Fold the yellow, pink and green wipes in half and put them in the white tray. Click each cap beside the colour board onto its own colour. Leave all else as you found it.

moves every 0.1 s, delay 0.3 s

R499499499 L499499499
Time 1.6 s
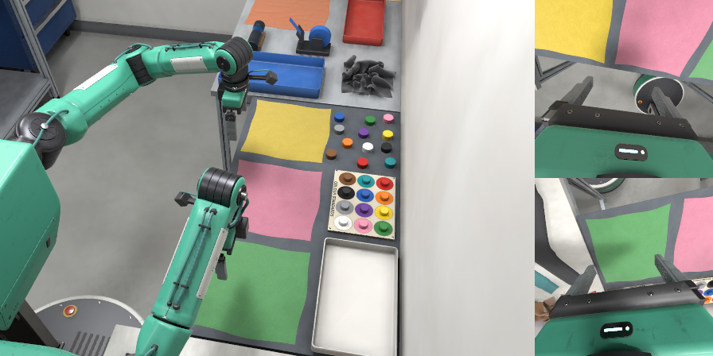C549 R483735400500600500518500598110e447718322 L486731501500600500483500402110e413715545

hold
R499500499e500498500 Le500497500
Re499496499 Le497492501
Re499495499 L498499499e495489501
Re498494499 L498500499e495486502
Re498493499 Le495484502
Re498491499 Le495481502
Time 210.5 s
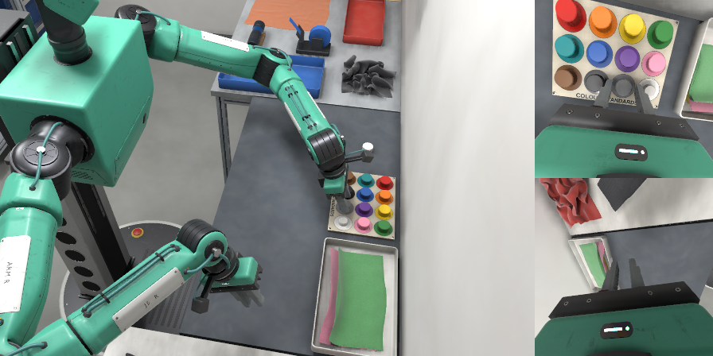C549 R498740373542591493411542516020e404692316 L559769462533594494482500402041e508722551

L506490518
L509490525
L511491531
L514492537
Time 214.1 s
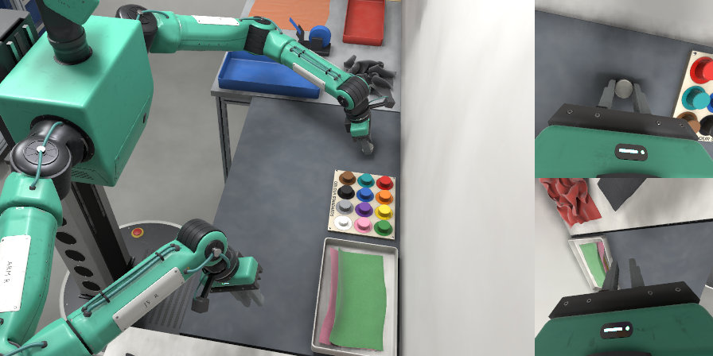C549 R498740373542591493411542516020e404692316 L583774520533594494482500402031e497718586

hold
L499497500
L499496500
L499493501
L499492501
L499491500
L498491499
L497490496
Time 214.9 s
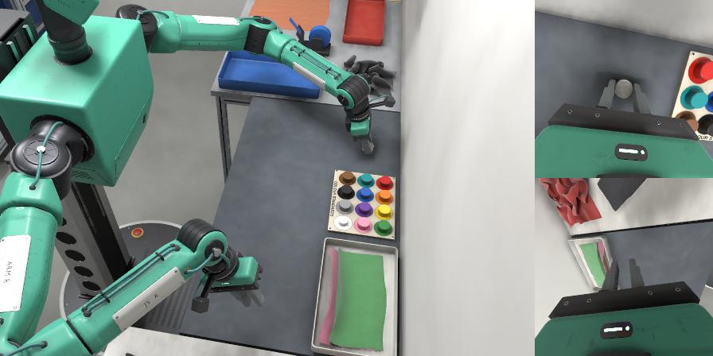C549 R498740373542591493411542516020e404692316 L583773520533594494482500402031e497717586

L496489494
L495489489
L494488484
L491488478e508496489
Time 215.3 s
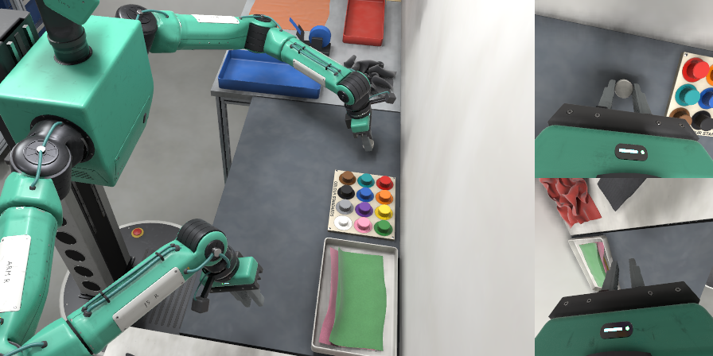C549 R498740373542591493411542516020e404692316 L583769519533594494482500402031e498716587

L489489473e509496487
L487490467
L486491463
L484493458
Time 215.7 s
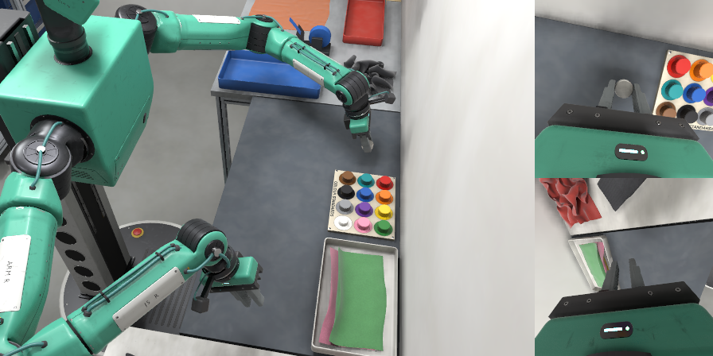C549 R498740373542591493411542516020e404692316 L580765512533594494482500402031e500715584

L483495455
L482496452
L481497451500500499500e511502466
L481499452e510502464
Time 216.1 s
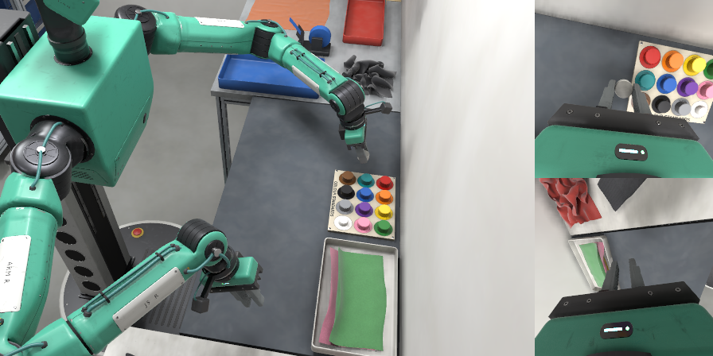C549 R498740373542591493411542516020e404692316 L574761494533594494482500402031e505716573

L482500453e509502463
L483503457
L485504460
L487505465
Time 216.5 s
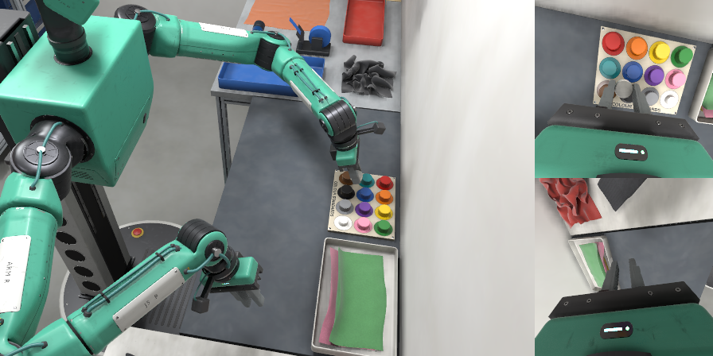C549 R498740373542591493411542516020e404692316 L567761476534594494482500402031e508716562

L489506471
L490507477
L492507483
L494507488
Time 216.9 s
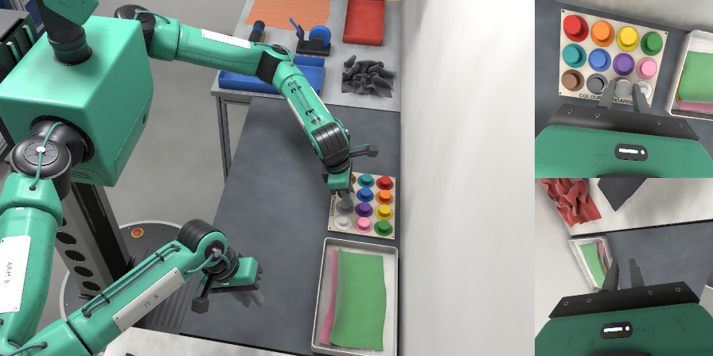C549 R498740373542591493411542516020e404692316 L561763458534594494482500402031e510718548

L496507492
L497506495
L499505498
L499503500
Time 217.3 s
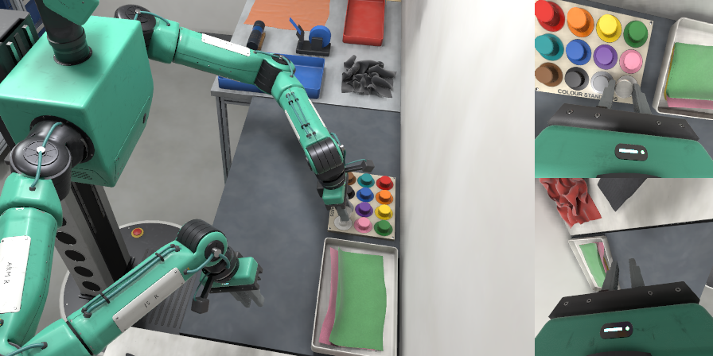C549 R498740373542591493411542516020e405692316 L558767450534594494482500402031e509721540

hold
hold
hold
hold
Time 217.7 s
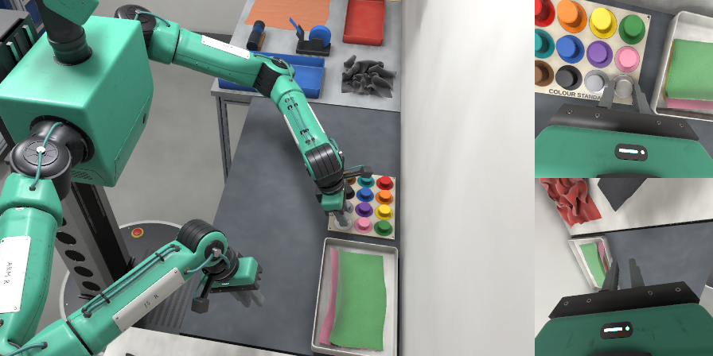C549 R498740373542591493411542516020e405692316 L557769448534594494482500402031e509722539

hold
hold
L500498502
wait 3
L500500501
L500501502
L499502502
L499502501
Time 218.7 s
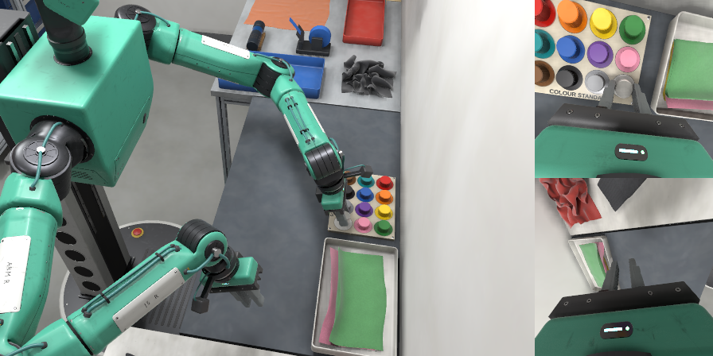C549 R498740373542591493411542516020e405692316 L557769449534594494482500402031e509722539

L499502501
L499503501
L499504501
L499504501
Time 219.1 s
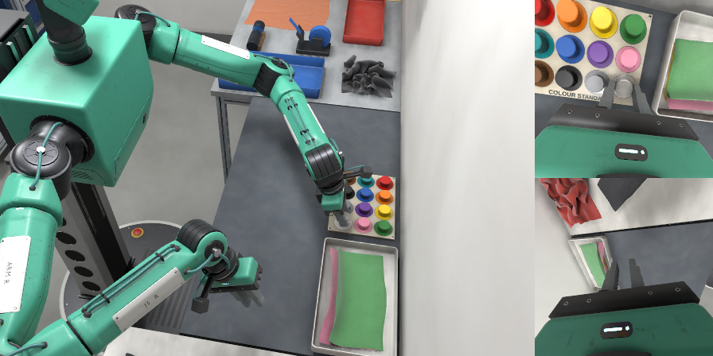C549 R498740373542591493411542516020e405692316 L557770449534594494482500402031e509722540

L500504501
L499504501e501498499
L499504501e501498499
L499505502e499502499
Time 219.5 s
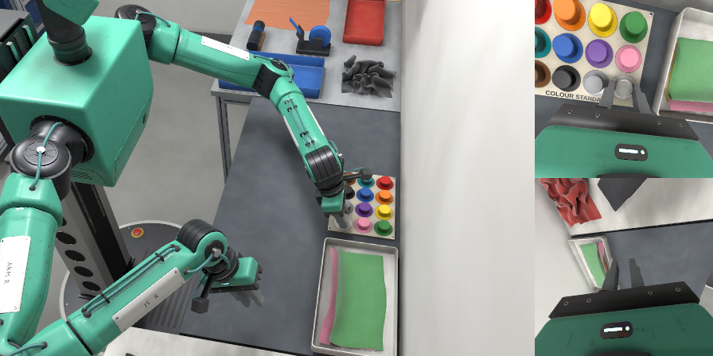C549 R498740373542591493411542516020e404692316 L557772449534594494482500402031e508723539

L499506502
L500506502
hold
hold
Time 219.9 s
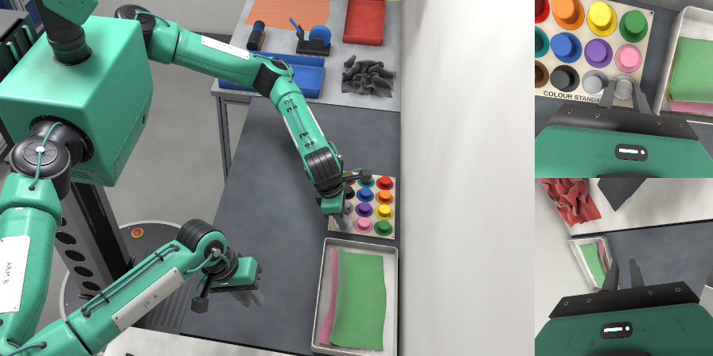C549 R498740373542591493411542516020e405692316 L557772449534594494482500402031e509723539

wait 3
L500503502
L500500502
L500499502
L500497502
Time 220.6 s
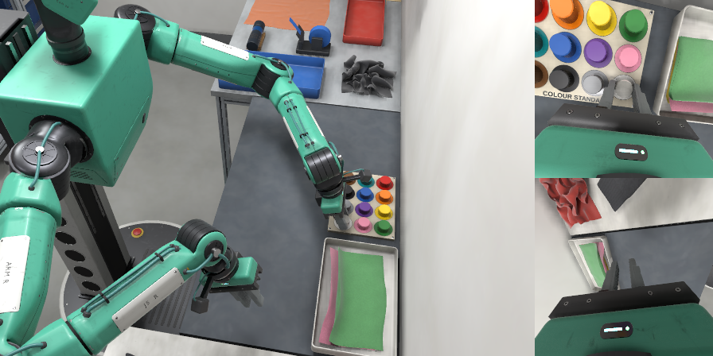C549 R498740373542591493411542516020e405692316 L557772448534594494482500402031e509723539

hold
L500496502
hold
hold
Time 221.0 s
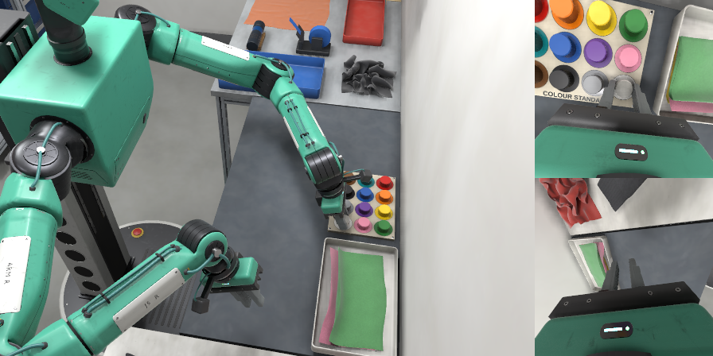C549 R498740373542591493411542516020e405692316 L557772448533594494482500402031e509723539

hold
L500496502500500500510
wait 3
R499499501500500500513 L499499500
R499499501 L499497501
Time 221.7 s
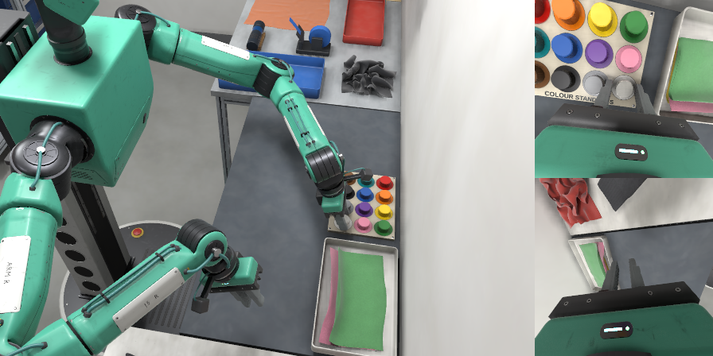C549 R498740373542591493411542516020e405692316 L557771449533594494482500402041e509722540

R499499501500500500513 L499495501
L499491501
R499499501500500500513 L499487501500500500503
L499483501
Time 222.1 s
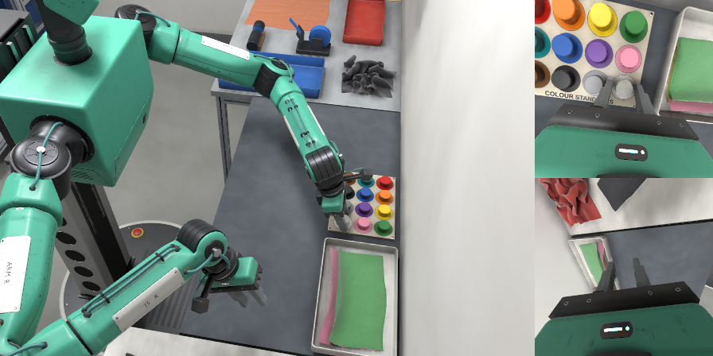C549 R498740373542591493411542516033e404692316 L557771449533594494482500402041e509722539

R499499501499500500513 L499482502500500500508
L499483502
R500498502500500500513 L499483502500500500508
L498481503
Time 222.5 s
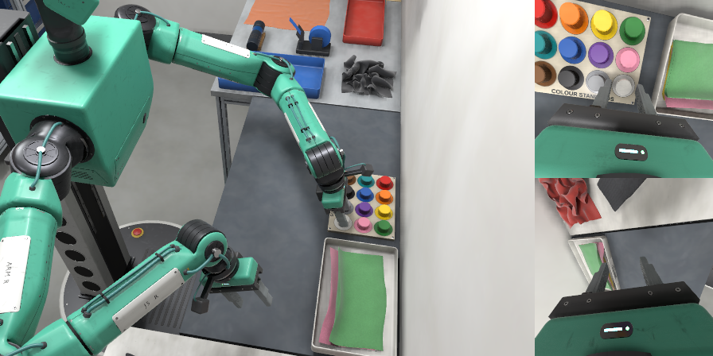C549 R498740373541591493411542516058e404692316 L557767449533594494482500402044e510721540

R499499501500500500513 L496479506500500499508e504490504
R499499501 L494478508e504488507
R499499501500500499513 L491478511500500500509
L489478514
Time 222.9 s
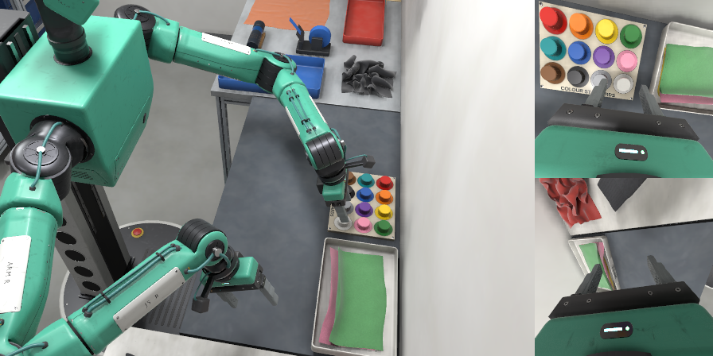C549 R498740373541591493411542516084e405692316 L557759449533594494482500402060e511718540

L487479517500500500508
L485481520
L484483523500500500508
L482485524
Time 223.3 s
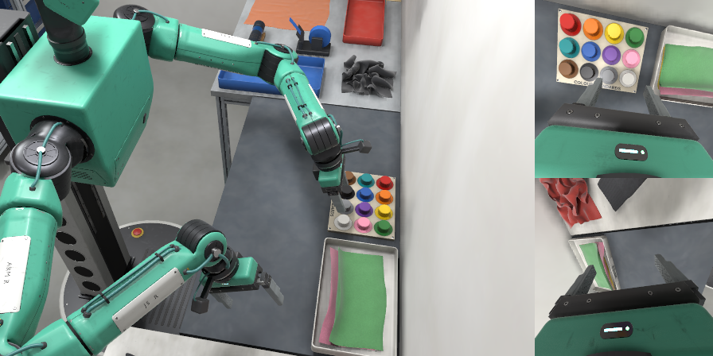C549 R498740373542590493411543516110e404692316 L554750453534594494482500402077e512714545

L481487524500500501509
L481490524
L483493523500500500508
L485495521
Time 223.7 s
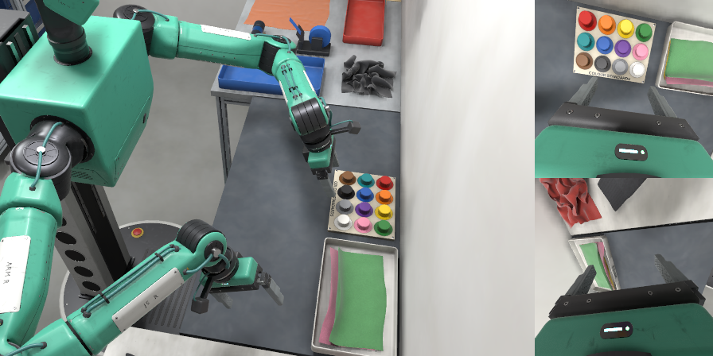C549 R498740373542590493411543516110e404692316 L548743462534594494482500402093e511712554

L490496515
L495498507
hold
hold
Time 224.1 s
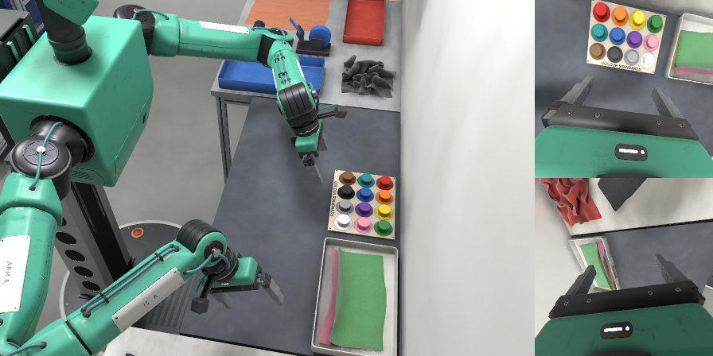C549 R498740373542590493411543516110e404692316 L541740471534594493482500402110e509712563

hold
hold
hold
hold
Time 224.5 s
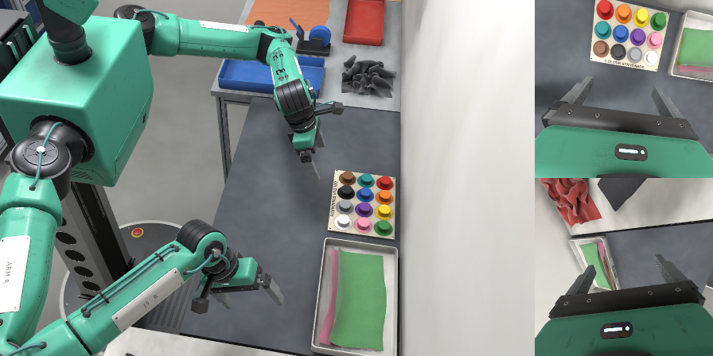C549 R498740373542591493411543516110e404692316 L540740472534594494482500402110e509712564

hold
hold
hold
hold
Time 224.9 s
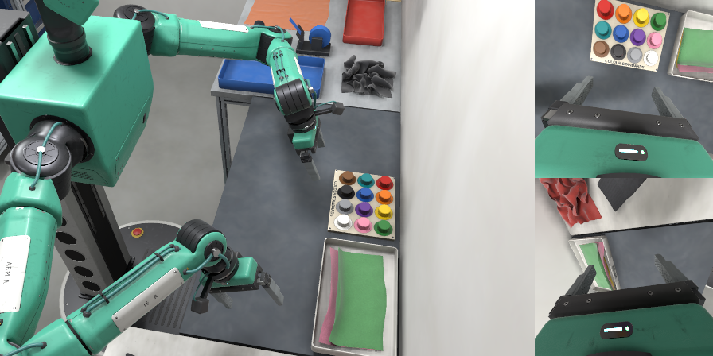C549 R498740373542590493411543516110e404692316 L540740472534594494482500402110e509712564

hold
hold
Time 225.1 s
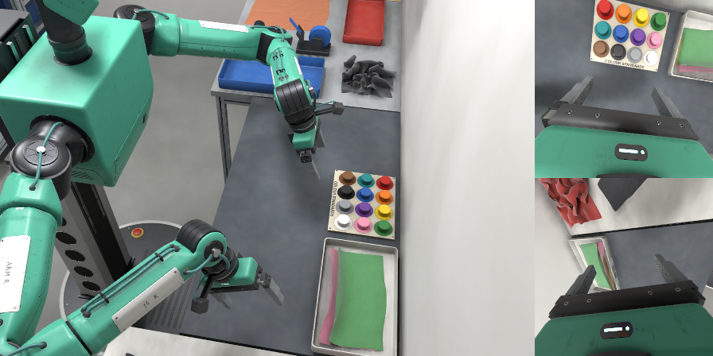C549 R498740373542590493411543516110e404692316 L540740472534594494482500402110e509712564

hold
hold
hold
hold
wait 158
done
